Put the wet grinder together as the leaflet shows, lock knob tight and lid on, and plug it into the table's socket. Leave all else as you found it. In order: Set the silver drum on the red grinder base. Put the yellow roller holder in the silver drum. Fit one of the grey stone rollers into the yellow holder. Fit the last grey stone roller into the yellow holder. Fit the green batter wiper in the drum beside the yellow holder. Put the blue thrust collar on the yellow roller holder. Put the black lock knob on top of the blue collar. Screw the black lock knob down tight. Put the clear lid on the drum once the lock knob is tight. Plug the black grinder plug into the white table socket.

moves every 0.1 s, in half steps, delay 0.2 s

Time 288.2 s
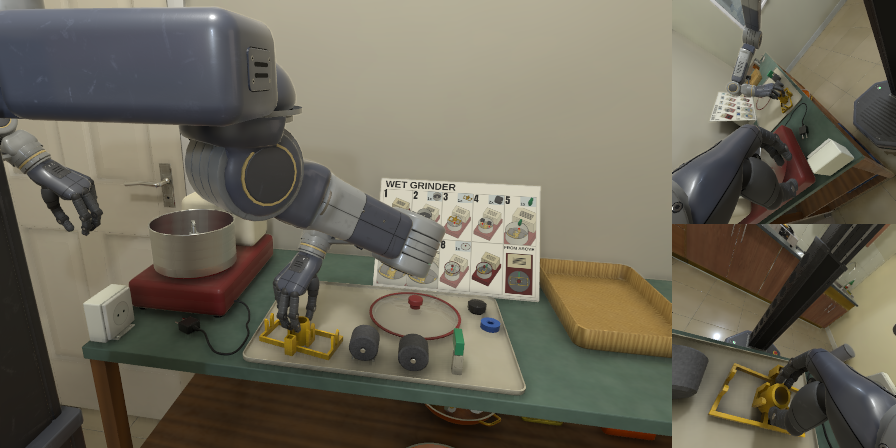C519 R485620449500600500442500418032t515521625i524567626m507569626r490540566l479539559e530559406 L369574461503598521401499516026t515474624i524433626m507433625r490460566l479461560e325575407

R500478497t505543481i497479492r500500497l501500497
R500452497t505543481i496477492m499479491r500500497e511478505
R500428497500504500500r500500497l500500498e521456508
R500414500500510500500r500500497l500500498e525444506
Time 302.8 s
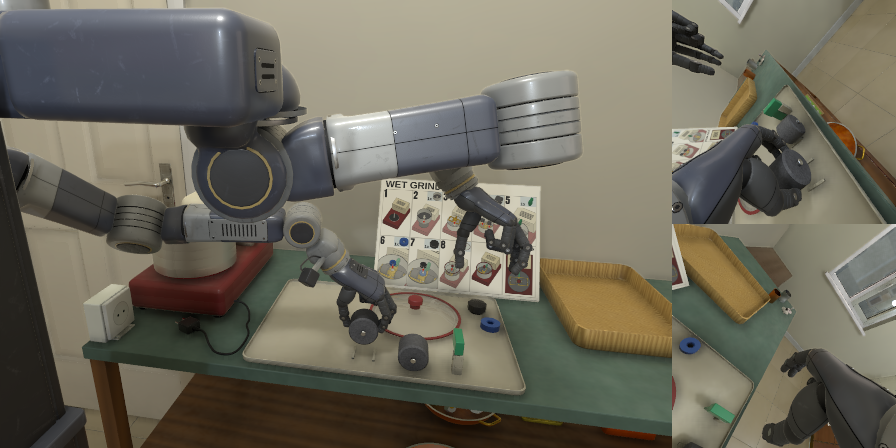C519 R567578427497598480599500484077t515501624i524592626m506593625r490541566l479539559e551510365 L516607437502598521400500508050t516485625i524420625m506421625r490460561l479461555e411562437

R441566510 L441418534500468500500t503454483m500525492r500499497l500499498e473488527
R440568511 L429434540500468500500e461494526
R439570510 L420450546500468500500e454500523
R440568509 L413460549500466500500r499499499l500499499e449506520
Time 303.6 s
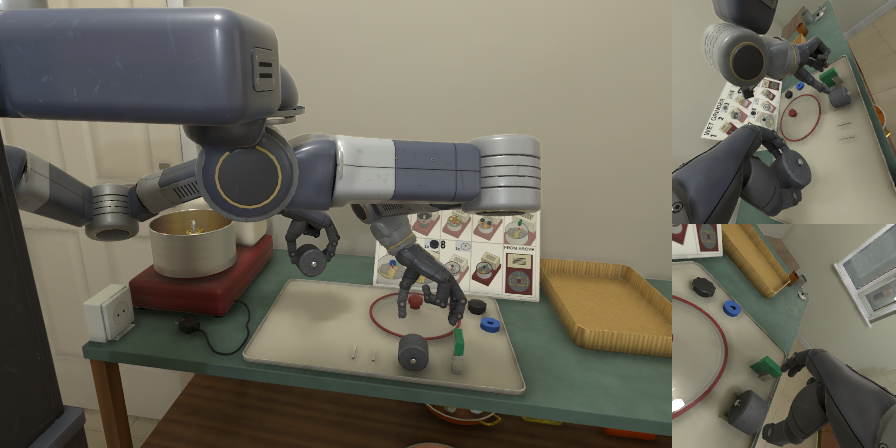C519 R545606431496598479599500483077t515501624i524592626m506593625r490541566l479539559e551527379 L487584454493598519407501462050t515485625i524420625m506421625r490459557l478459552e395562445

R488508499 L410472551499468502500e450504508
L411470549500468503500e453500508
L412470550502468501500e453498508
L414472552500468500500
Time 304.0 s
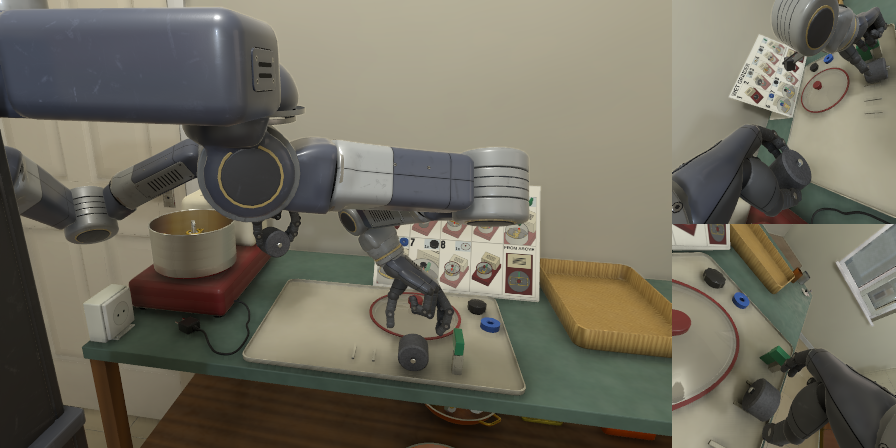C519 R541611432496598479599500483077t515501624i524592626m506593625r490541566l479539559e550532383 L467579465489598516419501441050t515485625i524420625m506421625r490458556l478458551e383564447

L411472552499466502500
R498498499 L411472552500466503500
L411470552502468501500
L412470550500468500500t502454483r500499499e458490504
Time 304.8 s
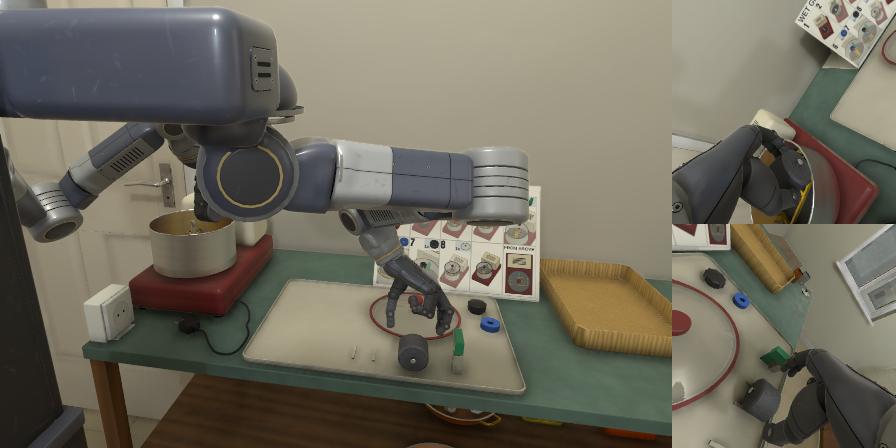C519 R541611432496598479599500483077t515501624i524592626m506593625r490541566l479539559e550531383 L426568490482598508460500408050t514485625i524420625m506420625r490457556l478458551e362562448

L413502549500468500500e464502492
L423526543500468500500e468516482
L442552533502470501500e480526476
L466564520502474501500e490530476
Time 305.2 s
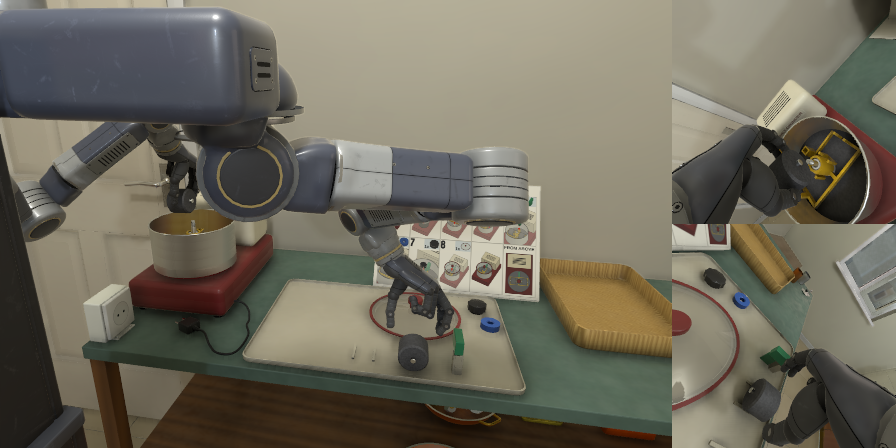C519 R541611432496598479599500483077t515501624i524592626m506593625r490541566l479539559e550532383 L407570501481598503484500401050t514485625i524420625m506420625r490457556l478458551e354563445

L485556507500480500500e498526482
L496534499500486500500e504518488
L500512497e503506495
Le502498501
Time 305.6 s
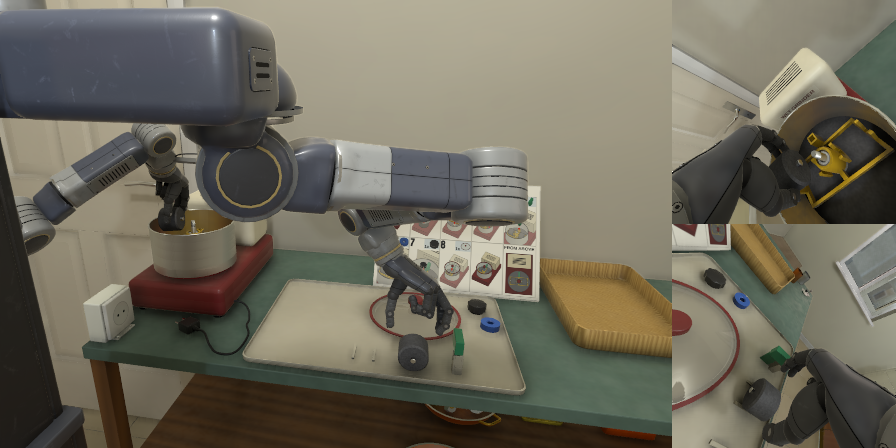C519 R541610432496598479599500483077t515501624i524592626m506593625r490541566l479539559e550532383 L402582504480598500500500400050t514485625i524420625m506420625r490457556l478458551e353569441

hold
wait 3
L501492498
R501498496
L500492497
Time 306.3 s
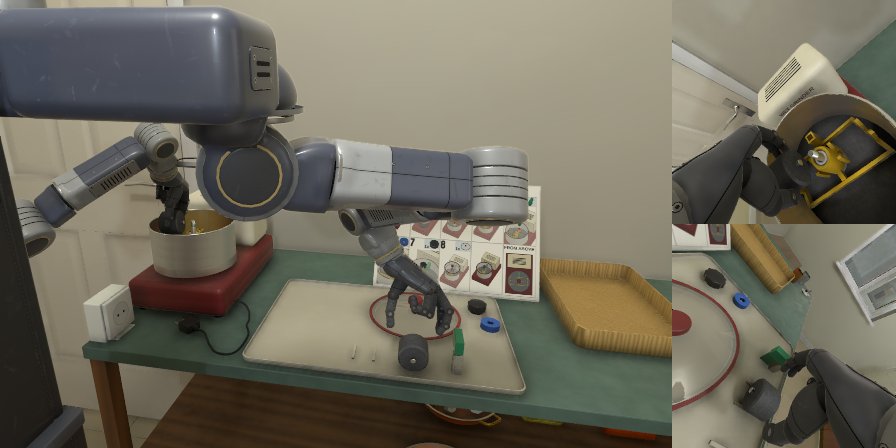C519 R541611432496598479599500483077t515501624i524592626m506593625r490541566l479539559e550531383 L402583504480598500501500400050t514485625i524420625m506420625r490457556l478458551e354569440

hold
hold
L499498494500496507500
L501504491501494513500
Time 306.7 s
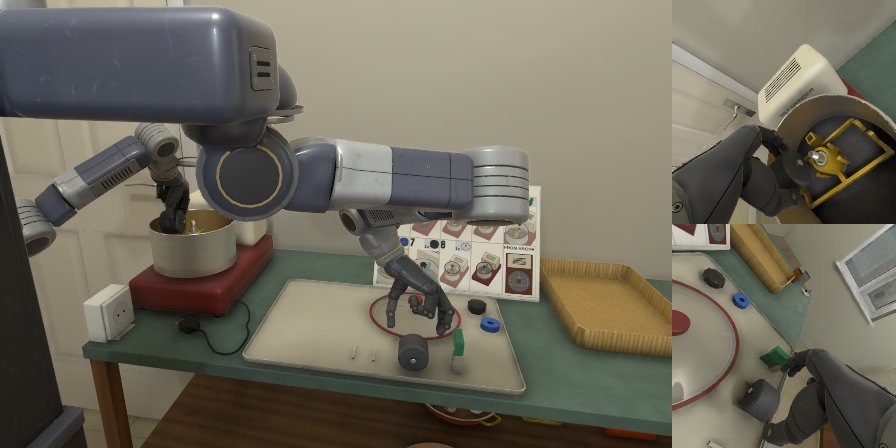C519 R541611432496598479599500483077t515501624i524592626m506593625r490541566l479539559e550531383 L403583504480598500500500400050t514485625i524420625m506420625r490457556l478458551e354569441

L503520492502496511500
L501534496
L500538497500498503500
L497536498
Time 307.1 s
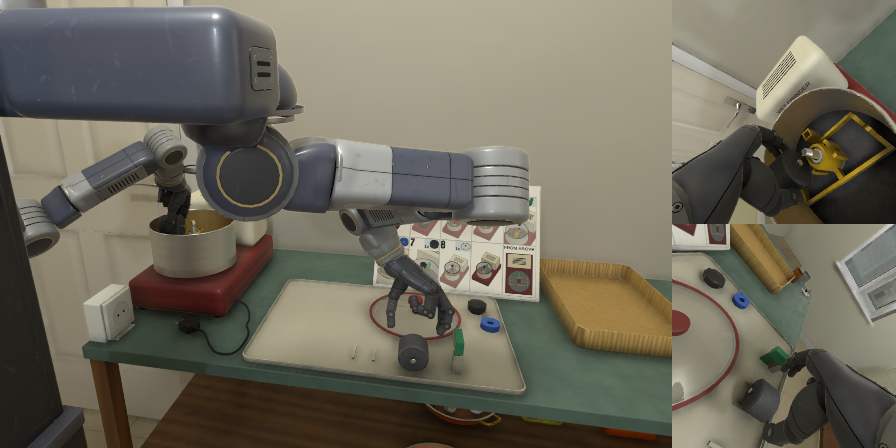C519 R541611432496598479599500483077t515501624i524592626m506593625r490541566l479539559e550531383 L403588503473596499504500400050t514485625i524420625m506420625r490457556l478458551e355570440

L498530496
L498520496
L500506497
hold
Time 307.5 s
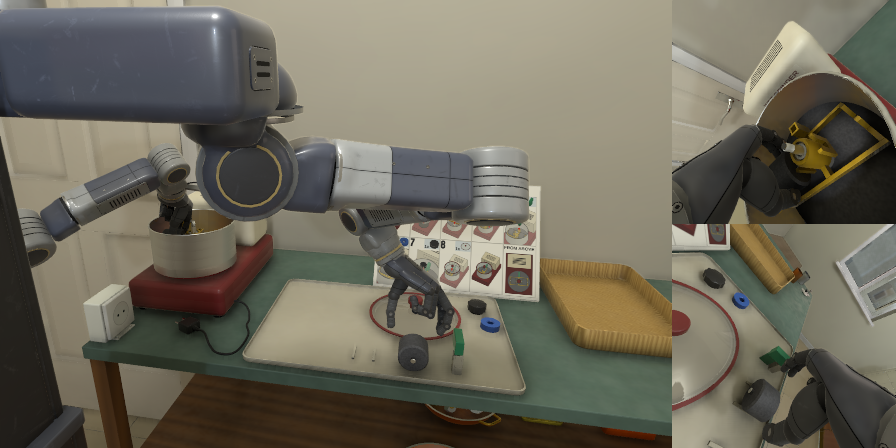C519 R541610432496598479599500483077t515501624i524592626m506593625r490541566l479539559e550531383 L403595503473596499504500400050t514485625i524420625m506420625r490457556l478458551e355573438

hold
Lt505454483
R497502498t500506501i500497500m500496500 L498498499t503464490i498519497m500519494
R497514498t500507500i500496500m500495500 Lt501487499i499506500m500507499
R498530499m500495500 Lt500501500i500499500m500499500
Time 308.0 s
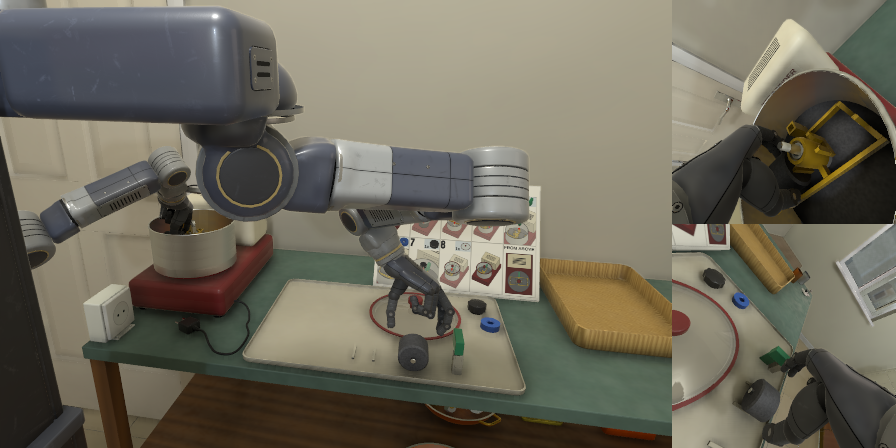C519 R541611432496598479599500483075t515502624i524592626m506592625r490541566l479539559e550532383 L403596503473596499504500400050t514485625i524420625m507420625r490457556l478458551e355574437

R498538499t500504500i500496500m500495500 Lt500502500i500498500m500498500
R498540496t500504500i500496500m500495500 L498496496t500502500i500497500m500497500
R497536498t500505500i500496500m500495500 L498480496t500503500i500496500m500496500e496488512
R498530499i500496500m500495500 L497458498t500511499i500489500m500490500r500502504l500502504
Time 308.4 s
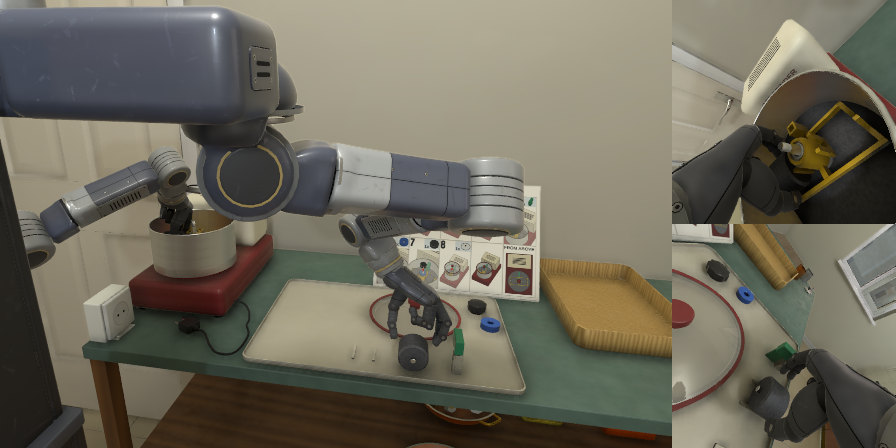C519 R541618432496598479599500483064t515508624i524587626m506586625r490541566l479539559e550535383 L403596503473596499504500400055t514488625i524418626m507418626r490457556l478458551e355574437

R497516498t500504500i500496500m500495500 L496434499t501508500i500492500m500493500r500501503l500501503
R497504498t500504500i500496500m500495500 L494422498t501504500i500498500m500498500r500502507l501502506
Rt500499500i500495500m500500499e500494507 L472428502t501499500i500504500r500501504l500500503
Rt500507500i500497500m500496499 L443446508t500498500l500500503
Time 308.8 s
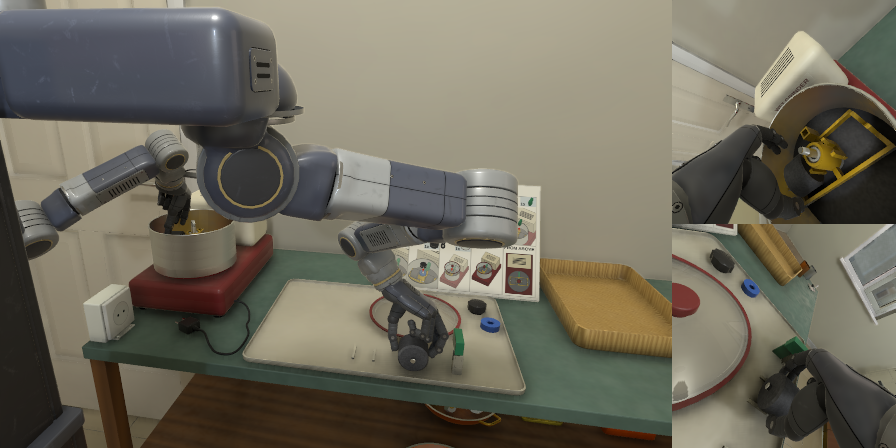C519 R541623431496598479599500483055t515512624i524583626m506582626r490541566l479539559e549539384 L402585503473596499504501400073t515497624i524408626m507410626r490459559l478459554e355570441

Rt502526495i499489498m500488497r500500498l500500498 L416468514r500500502l500500502e451488490
R497496498t504543488i498481497m499480495r500500497l501500497 L402484516t500499500r500500502e442496478
R494478501501494498500t505546484i498478495m499477493 L397492517r500500502
R489456505501488498500t505546484i498475495m499475493r500500497l501501497 L398496516r500500502l501500501
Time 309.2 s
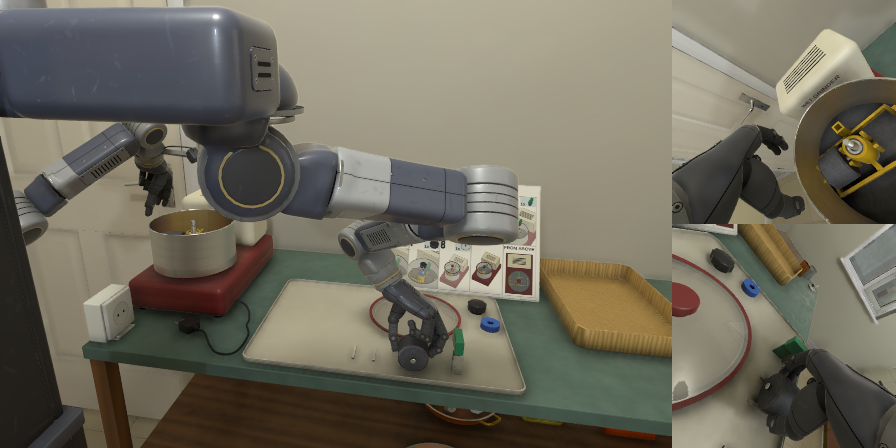C519 R541623431496598480599500483052t515514624i524581625m507581625r490541564l478539558e549538385 L389575505472596499504500400068t515495625i524412626m507412626r490460563l478460558e349565442

R469436520500480500500t504546483m499474492r500500497 L396496514r500500502
R441428534500472500500l500500498 L395498516l500501501
R423434546498468499500i498475495r500500497l500500498e487474560 L394498518l500501501e458496470
R417446551498466499500e479478571 L397500517e460494474
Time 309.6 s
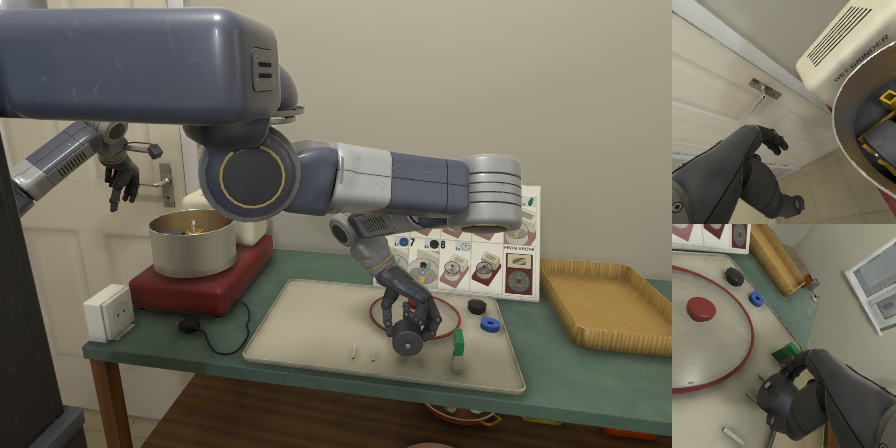C519 R534612436499598480600500498050t516515624i524581625m506580625r490541560l479540555e549533388 L364574509473596499504500400067t515494625i524412626m507412626r490460566l479460559e336567433

R413454553500466500500m500475492r500501497l500501498e474484575 L402500516e467494477
R414456554500466500500e465484576 L411498515
R416458553500466500500e461462578 L431496510
R415458550502466501500r500501499l500501499e456456575 L455498505
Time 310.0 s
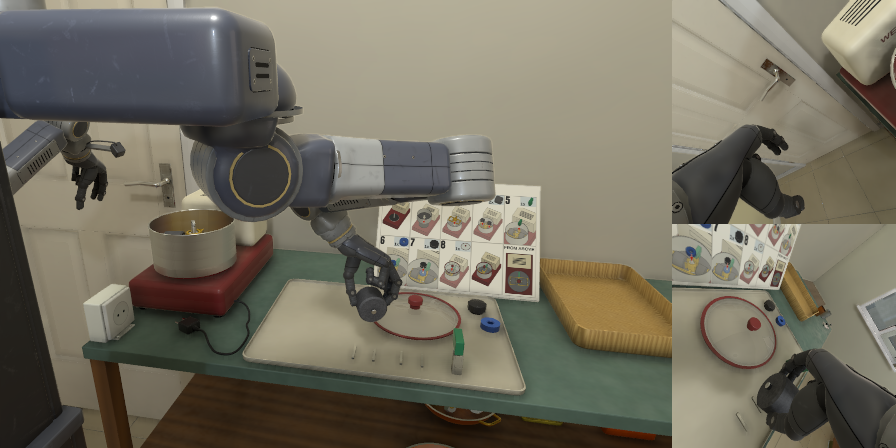C519 R518603446505598479598500520050t516515625i524580625m506580625r490541558l478541553e545530399 L345574513473596499504500400067t515494625i524412626m507412626r490460566l479461560e330566428

R414458552502466501500e453470569 L476498500
R414458552500466500500e451478561
R417458551500466500500e446478558
R417458551500466500500e450480550
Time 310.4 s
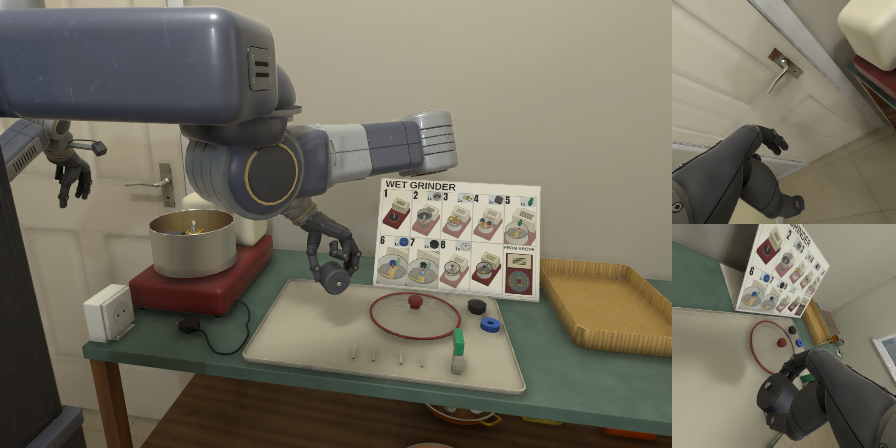C519 R499595458510598482589500545050t516515625i524580625m506580625r490542557l478542551e535523415 L336574514473596499504500400067t515494625i524412626m507412626r490460566l479461560e327565426

R415456550502466501500e445480546
R415456550502466501500e445482542
R417456551500466500500e442482540
R417458551500466500500e443482535
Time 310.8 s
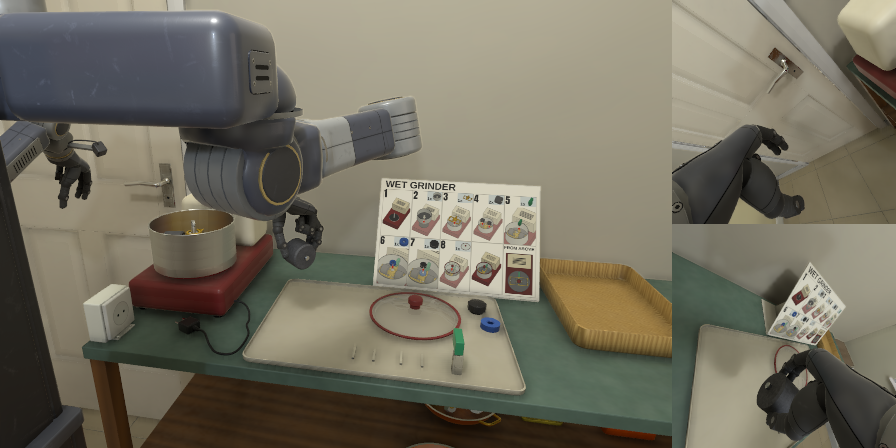C519 R480586469514598485574500567050t516515625i524580625m506580625r490542557l478542551e523518427 L336574514473596499504500400067t515494625i524412626m507412626r490460566l479461560e327565426

R415458550502466501500e441480531
R417456551502466501500e441480527
R417456551502466501500e444486524
R417456551502466501500e440484521
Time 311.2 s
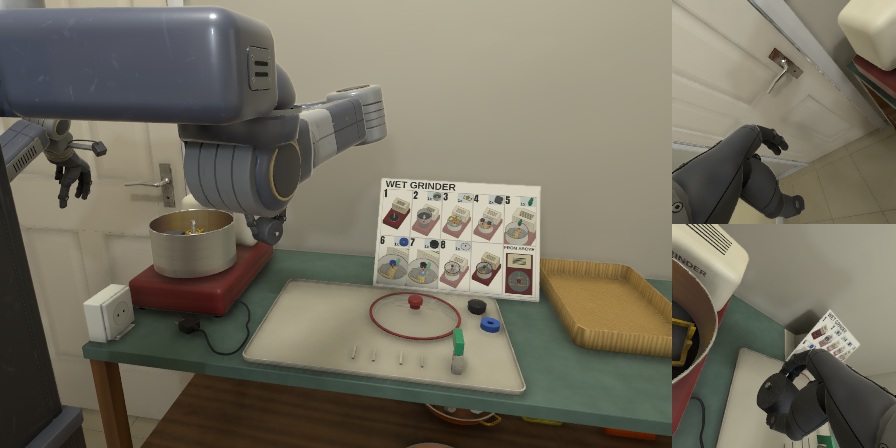C519 R461578481518598489554500584050t516515625i524580625m506580625r490542557l478542551e511514434 L336574514473596499504500400067t515494625i524412626m507412626r490460566l479461560e327565426

R415460550502466501500e442498520
R416466548500466500500t502547483r499501499e440506519
R419484548500466500500e440508516
R423506549502468501500e445516512
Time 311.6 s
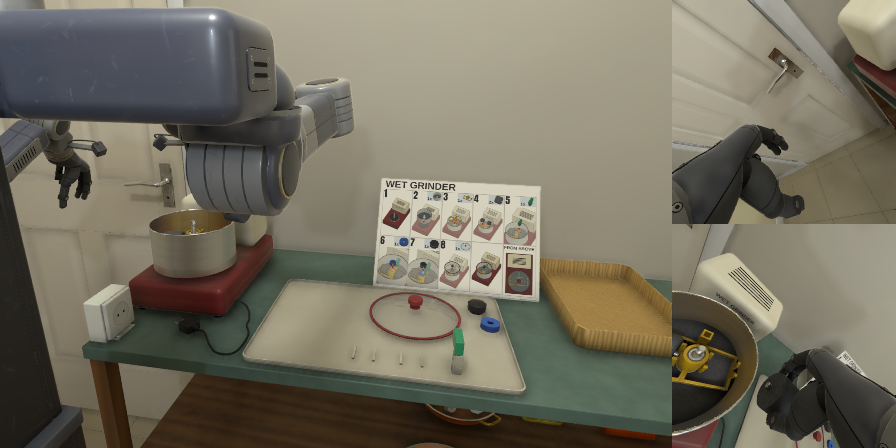C519 R442570493520598493531500595050t516515625i524580625m506580625r490542557l478542551e497512439 L336574514473596499504500400067t515494625i524412626m507412626r490460566l479461560e327565426

R443536535502470501500e461530509
R465556522502474501500e481538506
R484558508502480501500e496532502
R497544500502484501500e504522501
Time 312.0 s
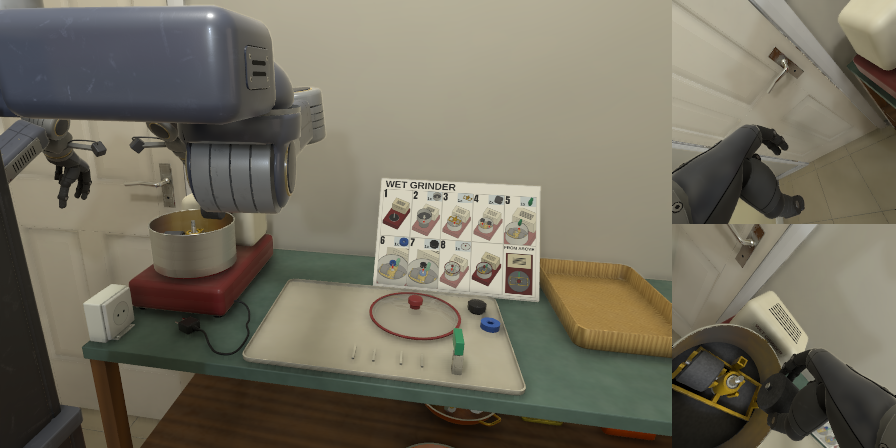C519 R426574502521598498507501600050t514515625i524580625m506580625r490543556l478542551e486515442 L336574514473596499504500400067t515494625i524412626m507412626r490460566l479461560e327565426

R502520497
hold
hold
hold
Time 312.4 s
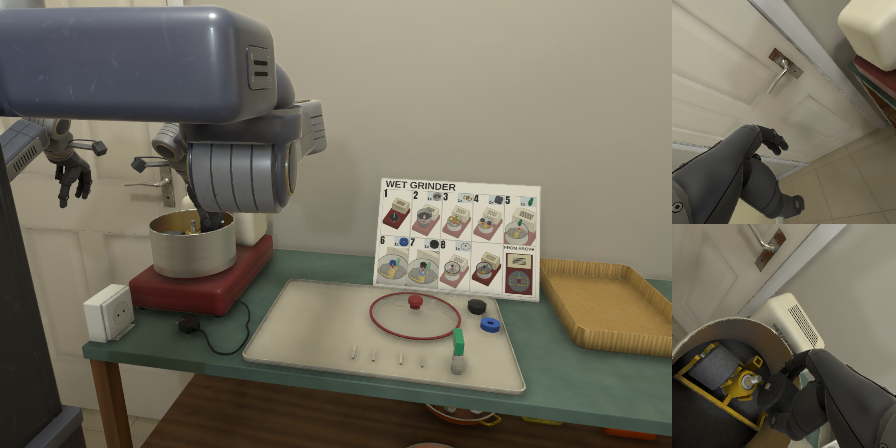C519 R425583504521598500498500600050t514515624i524580625m507580625r490543556l478542551e486521442 L336574514473596499504500400067t515494625i524412626m507412626r490460566l479461560e327565426

hold
hold
R505494496t505547483 L504496498
R505494496 L505496496
hold
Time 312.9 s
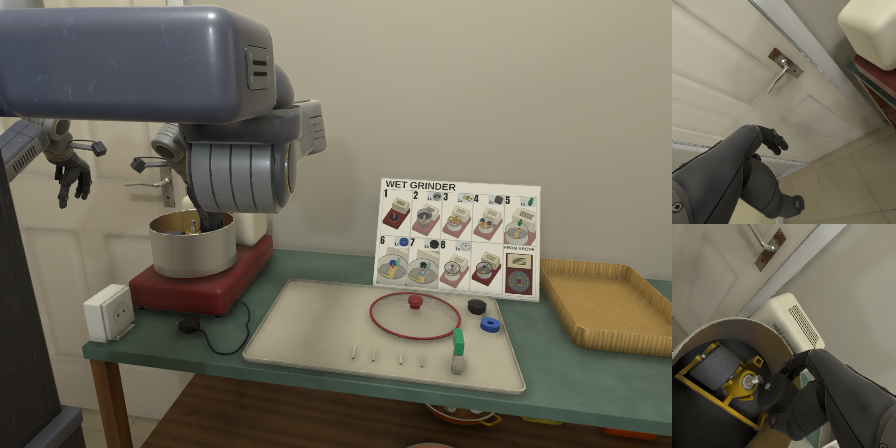C519 R425583504521598500498500600050t514515624i524580625m507580625r490543556l478542551e486521442 L336574514473596499504500400067t515494625i524412626m507412626r490460566l479461560e327565426

R502494497
hold
hold
R501502496502500494500
R501512496503500490500
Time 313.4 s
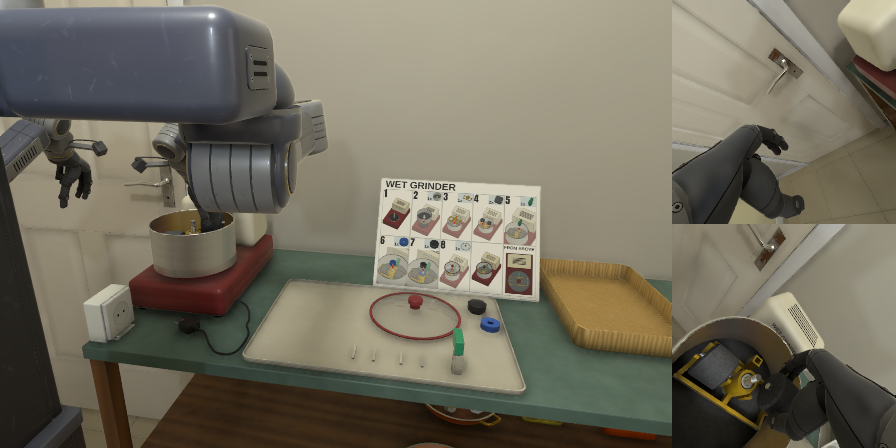C519 R425583504521598500498500600050t514515625i524580625m506580625r490543556l478542551e486521442 L336574514473596499504500400067t515494625i524412626m507412626r490460566l479461560e327565426

R501526496
R502536497500502497500
R501538496
R502532497
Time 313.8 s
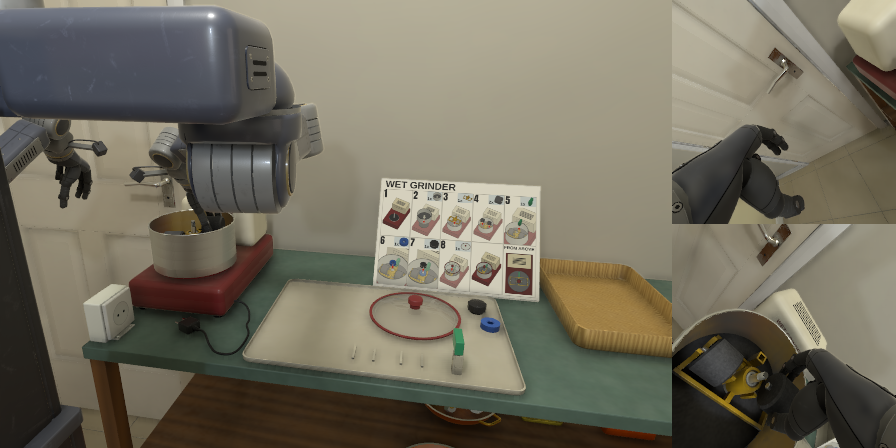C519 R425588503526597501498500600050t514515625i524580625m506580625r490543556l478542551e484522442 L336574514473596499504500400067t515494625i524412626m507412626r490460566l479461560e327565426

R502526497e496514499
R501518496e496506499
hold
hold
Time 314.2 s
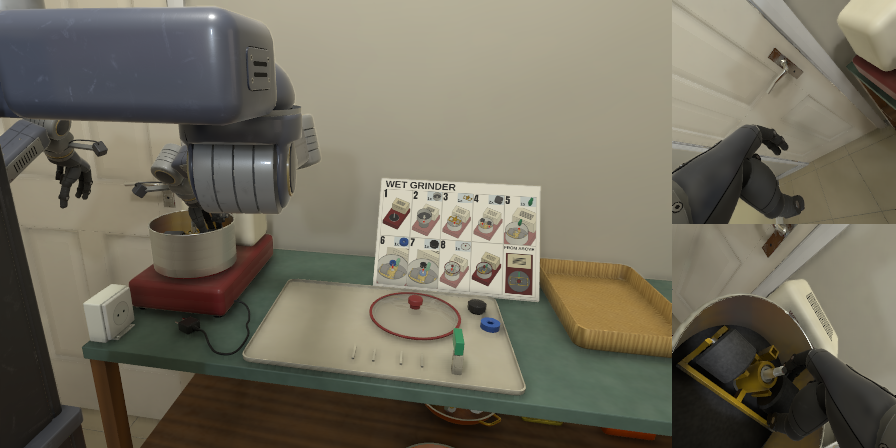C519 R425596503526597500499500600050t515515625i524580625m507580625r490543556l478542551e482527442 L336574514473596499504500400067t515494625i524412626m507412626r490460566l479461560e327565426

hold
R502500497t503536490i498481497m499481495
Rt501513498i499494499m500493499
R502498497t500499500i500501500m500501500
Rt500498500i500502500m500502500
Rt500498500i500503500m500503500
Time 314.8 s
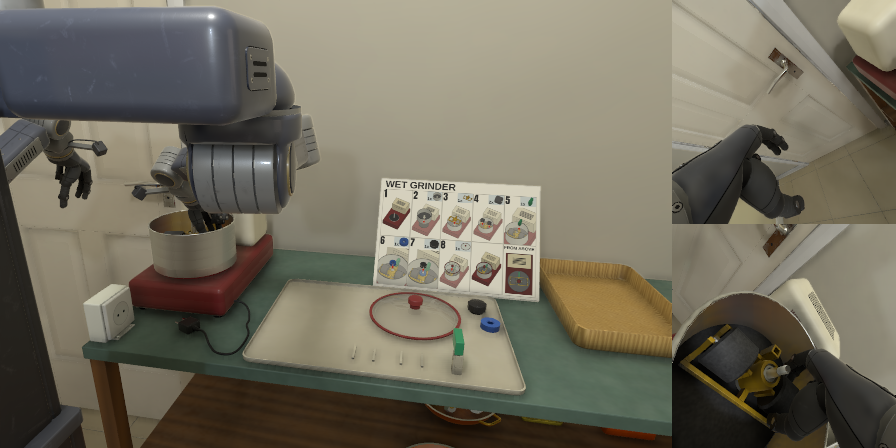C519 R425596503526597501499500600052t515514625i524581625m506580626r490543556l478542551e482527442 L336574514473596499504500400067t515494625i524412626m507412626r490460566l479461560e327565426

Rt500497500i500504500m500504500
Rt500489499i500510500m500510500r500498503l501498502
Rt500492500i500507500m500507500r500498506l500499503
Rt500496500i500502500m500502500r500499504l501498506
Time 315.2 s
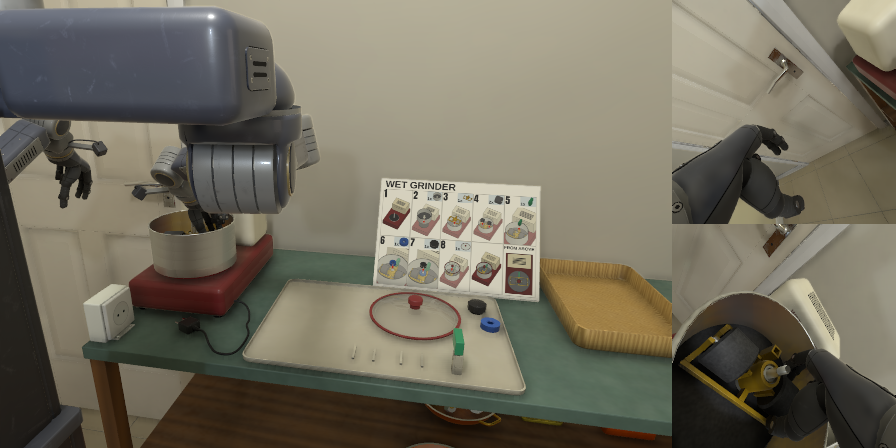C519 R425596503526597500499500600064t515508624i524587626m506587626r490542557l478541552e482527442 L336574514473596499504500400067t515494625i524412626m507412626r490460566l479461560e327565426

Rt501501500i500497500m500498500r500500503
Rr500500502l500500503
Rt500502500l500500502
Rt500501500m500499500r500500502
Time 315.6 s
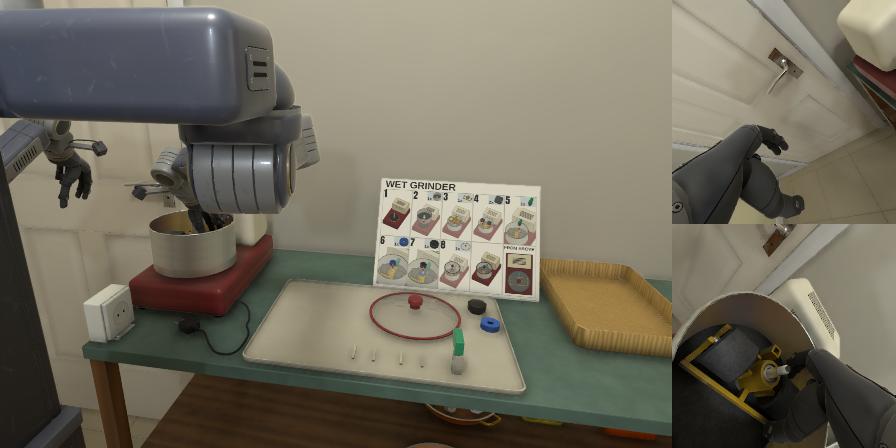C519 R425596503526597500499500600069t515505624i524588626m506589626r490541562l478539557e482527442 L336574514473596499504500400067t515494625i524412626m507412626r490460566l479461560e327565426

Rr500500502
R501494498r500500502l501500501
R501476498r500500502
R502452497
R505424493500496500500r500499501e513460499 Le502498504
R509408491500492500500e525452496
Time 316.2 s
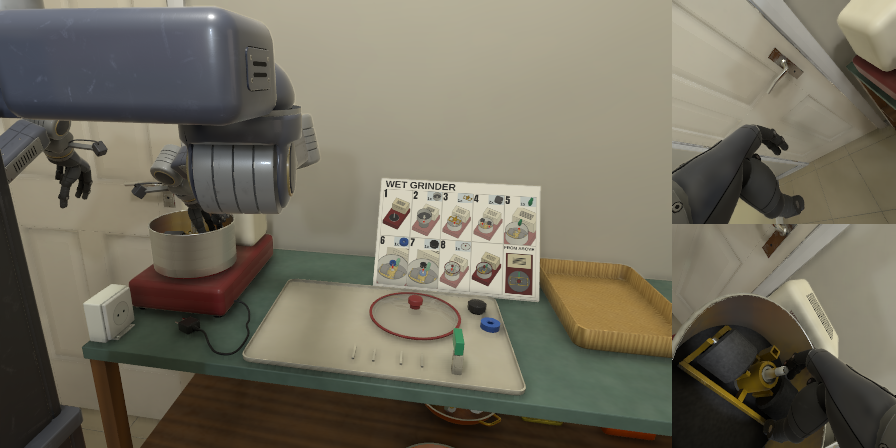C519 R425594503526597501499500600067t515506624i524588626m506588626r490541565l479539559e482526442 L336574514473596499504500400067t515494625i524412626m507412626r490460566l479461560e327565426

R532422479500486500500e554456490
R560448464500480500500e586466480
R582476451500476500500e609482468
R592498443500474500500e619494454
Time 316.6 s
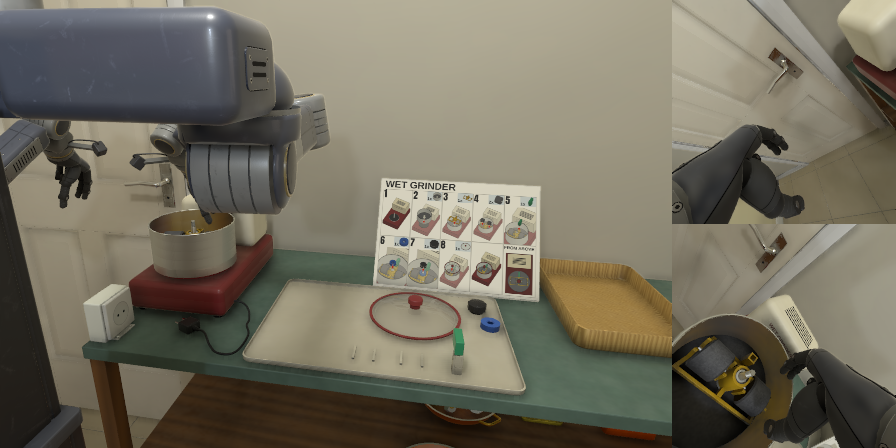C519 R430576501526596503490499600067t515506624i524588626m506588626r490540566l479539559e495515440 L336574514473596499504500400067t515494625i524412626m507412626r490460566l479461560e327565426

R596514441500474500500e614500444
R595522443500472500500e610504431
R592524443497472500500e602510423
R592524443497474500500e594510413
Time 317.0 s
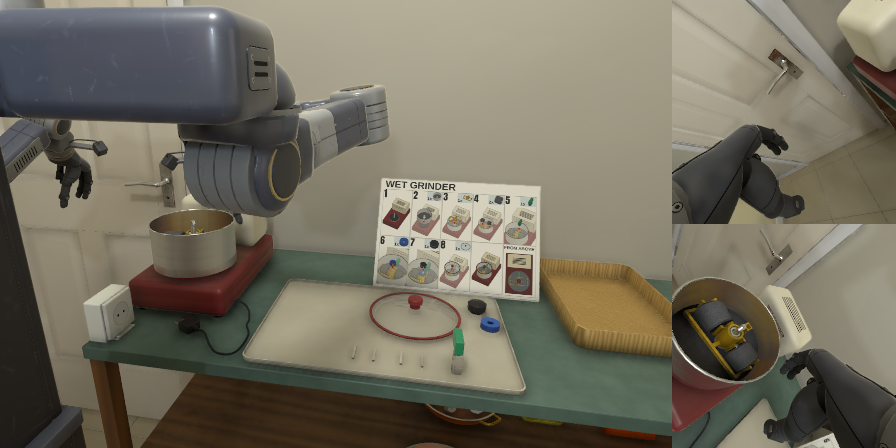C519 R448576491525596508474499596067t515506624i524588626m506588626r490540566l479539559e515514432 L337574514473596499504500400067t515494625i524412626m507412626r490460566l479461560e327565426

R595526443500474500500e585504401
R597526444500474500500e578500391
R595524443500474500500e563496388
R595524443500474500500e551486384
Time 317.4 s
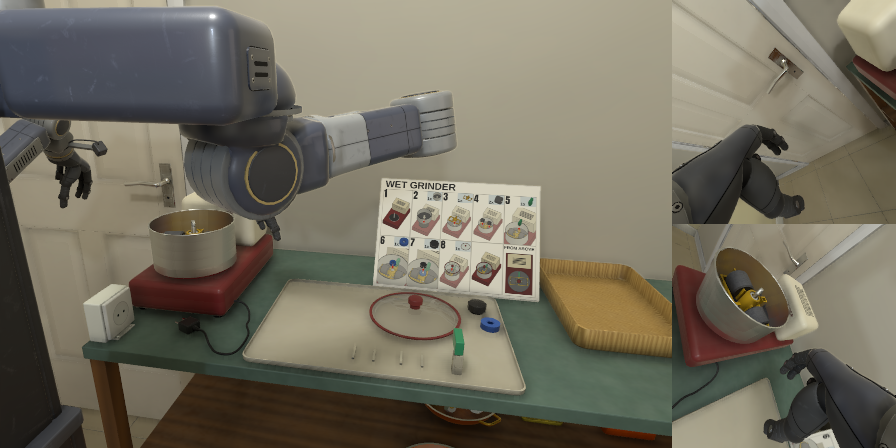C519 R471582478523596513451499587067t515506624i524588626m506588626r490540566l479539559e541515406 L336574514473596499504500400067t515494625i524412626m507412626r490460566l479461560e327565426

R595526443498474499500
R592526443498474499500
R588522450500474500500e510472414
R584520454500476500500e510520414
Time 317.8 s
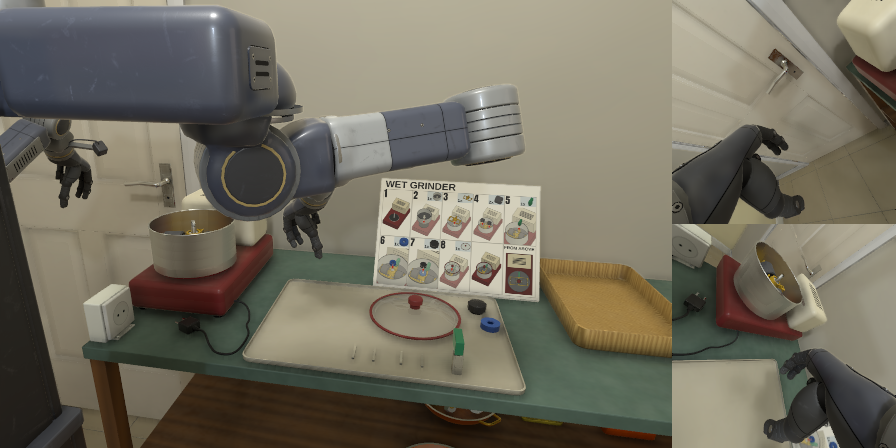C519 R492588466520597517435500576067t515506624i524588626m506588626r490540566l479539559e550511381 L336574514473596499504500400067t515494625i524412626m507412626r490460566l479461560e327565426

R585522453498476499500e511584399
R587524447500474500500
R590524444500472500500
R592522443501472498500
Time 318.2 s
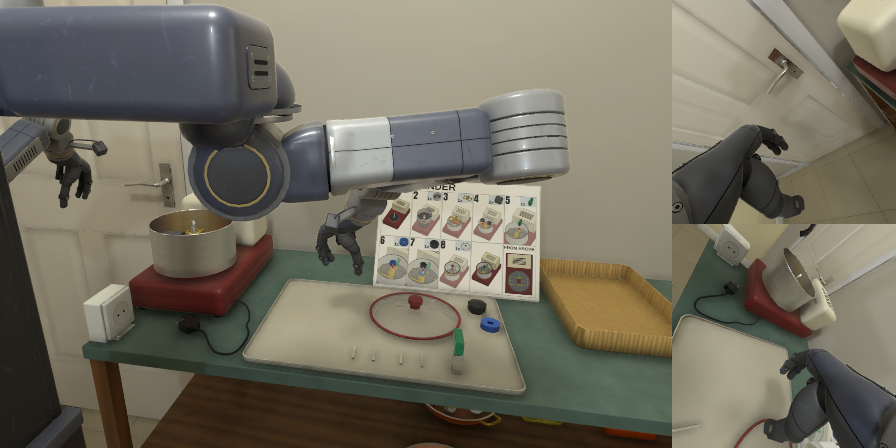C519 R508592457517597520424500565067t515506624i524588626m506588626r490540566l479539559e552518365 L336574514473596499504500400067t515494625i524412626m507412626r490460566l479461560e327565426

R591524445501472498500e484544454
R591526445498472499500e488528472
R593526446498472499500e492524487
R594524444500472497500e497518500
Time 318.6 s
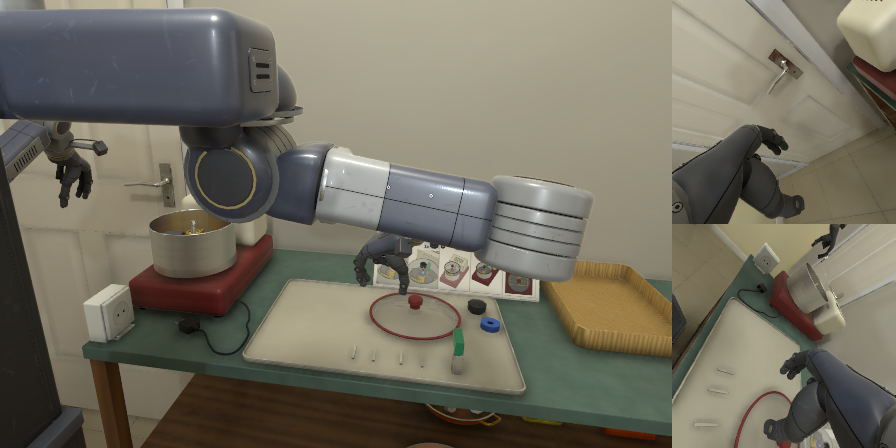C519 R531598444511596524411499546067t515506624i524588626m506588626r490540566l479539559e548535347 L337574514473596499504500400067t515494625i524412626m507412626r490460566l479461560e327564426

R591524445500472497500e502510511
R587522447500474497500e504508518
R572518458498478499500e505506523
R552514468498484499500e507502525
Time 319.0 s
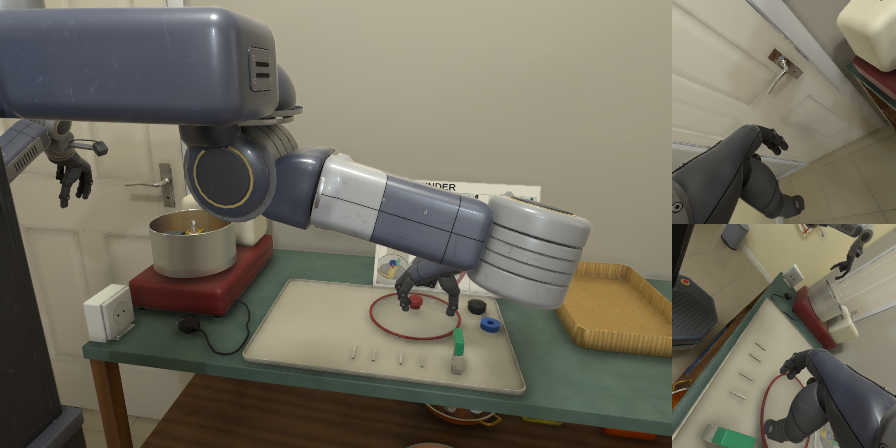C519 R552604432507596526404499527067t515506624i524588626m506588626r490540566l479539559e548538347 L337574514473596499504500400067t515494625i524412626m507412626r490460566l479461560e327565426

R530508482500490500500e502500514
hold
hold
R498498499500500497500
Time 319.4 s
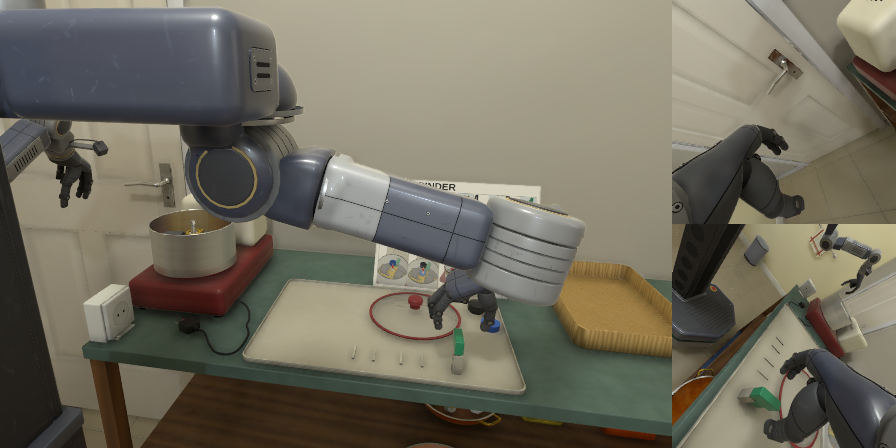C519 R562607427503596526401499517067t515506624i524588626m506588626r490540566l479539559e549539350 L337574514472596499504500400067t515494625i524412626m507412626r490460566l479461560e327565426

hold
hold
hold
R496500499
